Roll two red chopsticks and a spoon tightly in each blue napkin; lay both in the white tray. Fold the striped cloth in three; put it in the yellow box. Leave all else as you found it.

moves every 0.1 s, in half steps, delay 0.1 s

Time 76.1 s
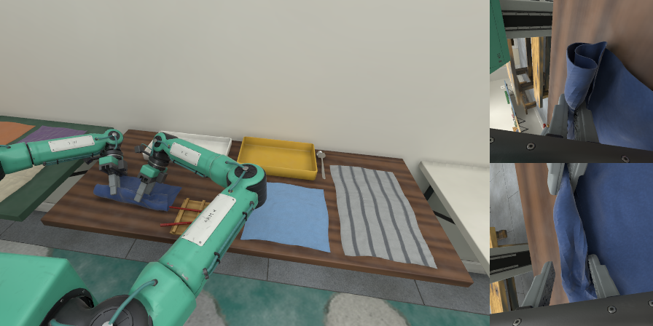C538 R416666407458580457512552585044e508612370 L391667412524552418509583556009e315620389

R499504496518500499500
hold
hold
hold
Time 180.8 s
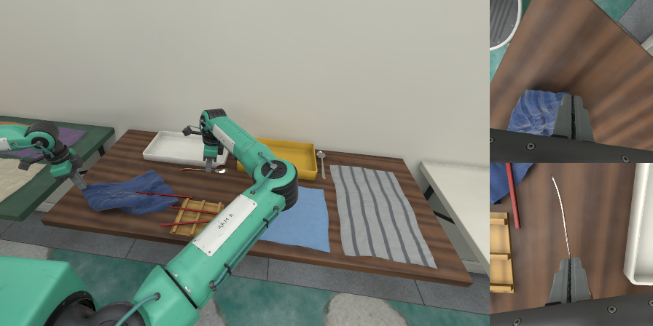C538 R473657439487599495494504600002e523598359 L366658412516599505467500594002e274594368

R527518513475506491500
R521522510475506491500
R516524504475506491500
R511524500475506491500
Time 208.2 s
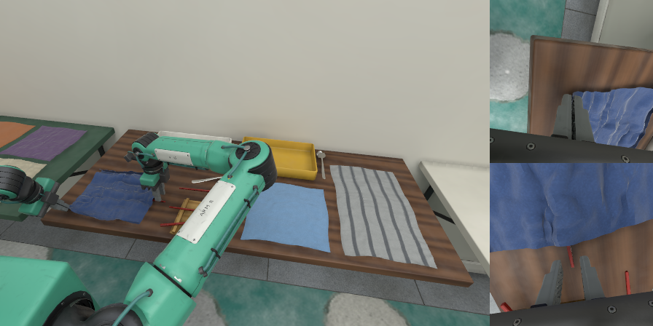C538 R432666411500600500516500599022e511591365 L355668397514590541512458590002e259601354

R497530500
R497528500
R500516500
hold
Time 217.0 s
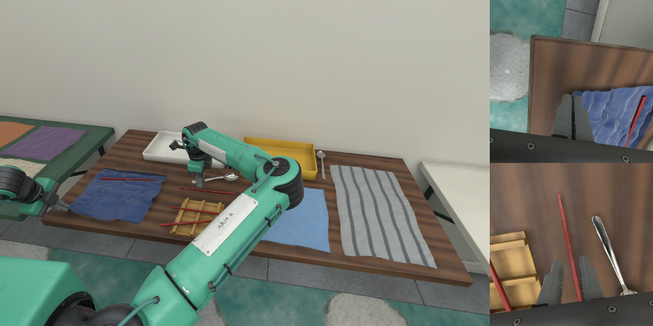C538 R468664427499600501511499599022e526595355 L355668397514590541512458590002e259601354

hold
hold
hold
hold
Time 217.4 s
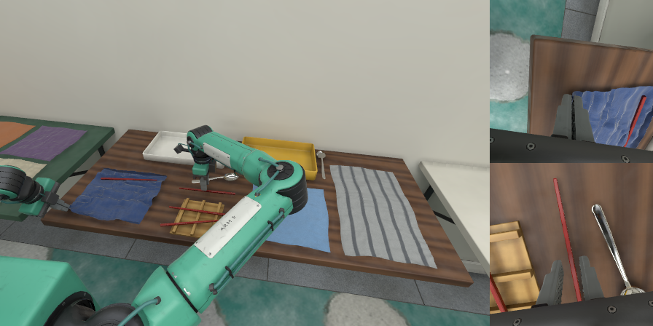C538 R470666426500600501511499599022e528596353 L355668397514590541512458590002e259601354

hold
R499498499
hold
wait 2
R504516496
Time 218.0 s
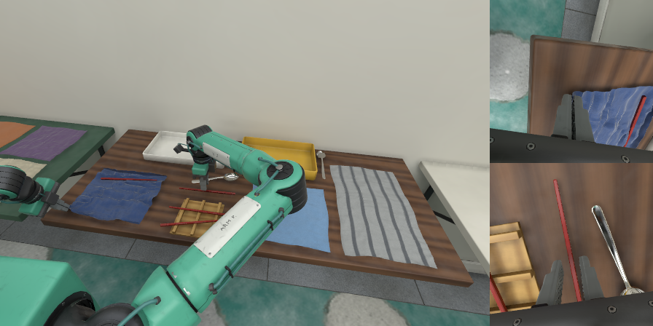C538 R470666426500600501511499599022e528596354 L355668397514590541512458590002e259601354

R507532496
R506528497
R501514499e494500506
R500504497e494498506
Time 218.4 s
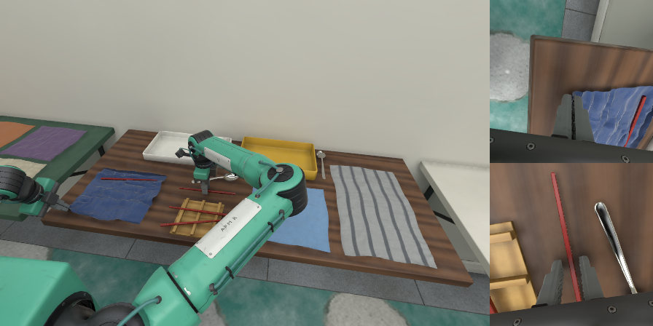C538 R471671426500600501511499599022e528598354 L355668397514590540512458590002e259601354

hold
hold
R500498500500500500495
hold
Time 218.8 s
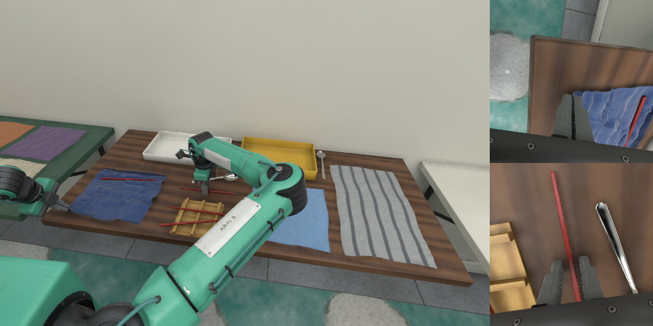C538 R471672426500600501511499599022e528598354 L355668397514590541512458590002e259601354

R500498497500500500495
hold
R500498497500500500496
hold
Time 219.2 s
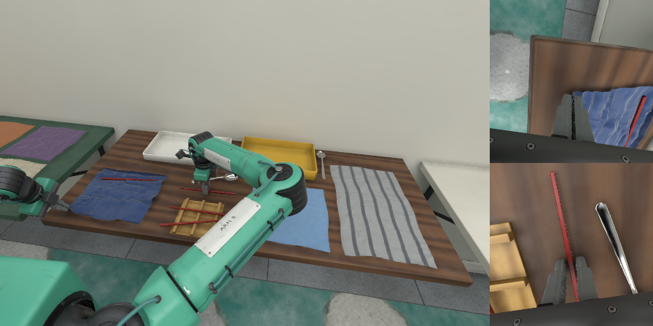C538 R471672426500600501511499599014e528598354 L355668397514590541512458590002e259601354

R500498500500500500497
hold
hold
R500498497
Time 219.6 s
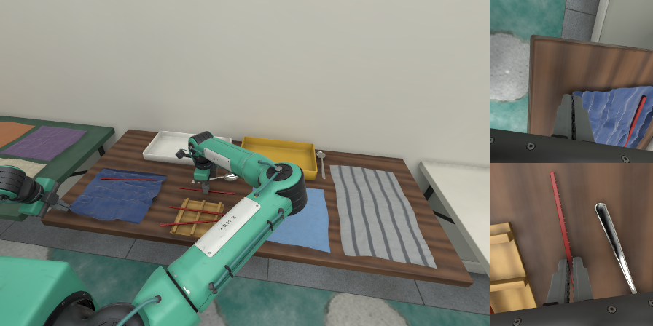C538 R471672426500600500511500599006e528598354 L355668397514590541512458590002e259601354

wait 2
R489484500
R477468503500498500500
R463464506
R450470507500498500500
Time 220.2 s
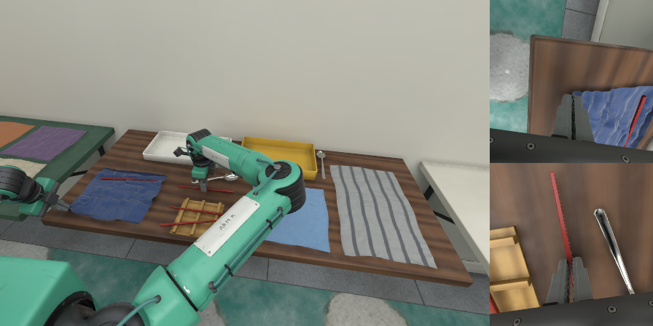C538 R469669426500600500511500599006e526596355 L355668397514590541512458590002e259601354

R442476510
R435478511500498500500
R428482513500496500500
R424484514e441488537
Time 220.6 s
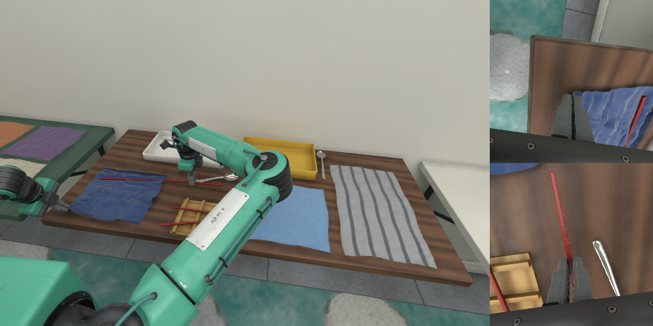C538 R456663429500600500509500600006e519594361 L355668397514590541512458590002e259601354

R421488514503498500500
R418490514503498500500
R415494514500498500500
R415496514500498500500
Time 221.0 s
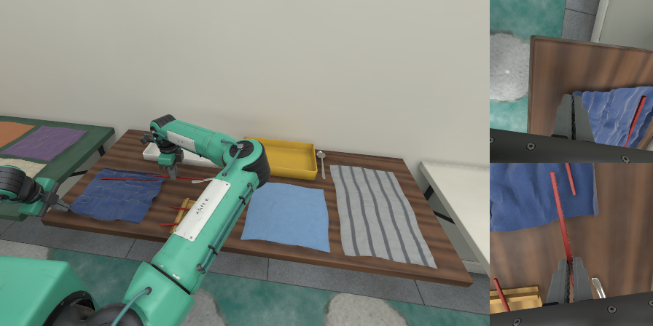C538 R438661432500600501508499600006e505592368 L355668397514590541512458590002e259601354

R417500515501498501500
R418502514501498501500
R421506514501496501500
R422508513
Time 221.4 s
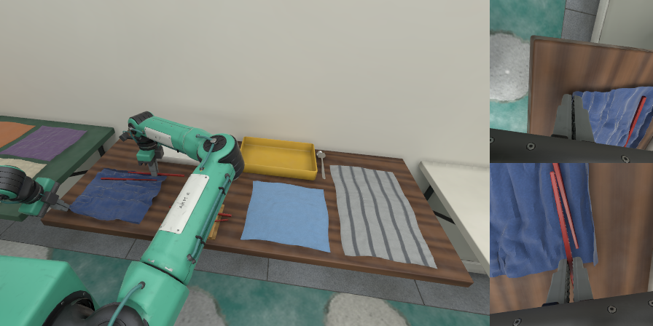C538 R419661436500600500506500600006e489593375 L355668397514590540512458590002e259601354

R428510513500498500500e424508517
R432512511e426512514
R438516508501498501500
R448522507
